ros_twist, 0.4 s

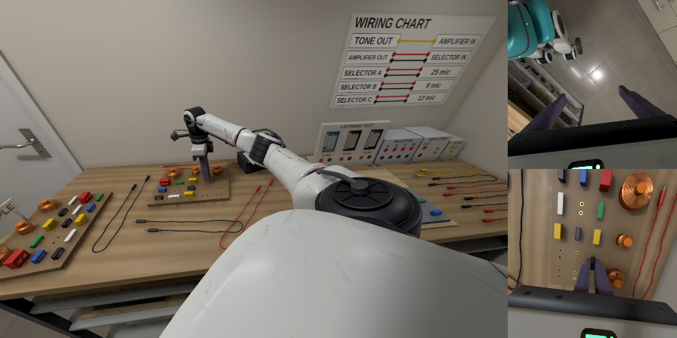R 548 -519 912, 0 0 -100, 53 -85 0, 11. L 270 331 1142, 0 0 -100, 0 100 0, 128. Base. Head -64 35. Camera 109 -79 1358, 36 -74 -57, -90 -44 0

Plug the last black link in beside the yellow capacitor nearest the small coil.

right_twist: {linear: {x: 0.006, y: 0.004, z: -0.020}, angular: {x: 0.00, y: 0.00, z: 0.00}}
right_gripper: {position: 0.000}
left_twist: {linear: {x: 0.000, y: 0.000, z: 0.000}, angular: {x: 0.00, y: 0.00, z: 0.00}}
left_gripper: {position: 0.128}
cmd_vel: {linear: {x: 0.000, y: 0.000}, angular: {z: 0.000}}
head: {pan: 0.00, tilt: 0.00}
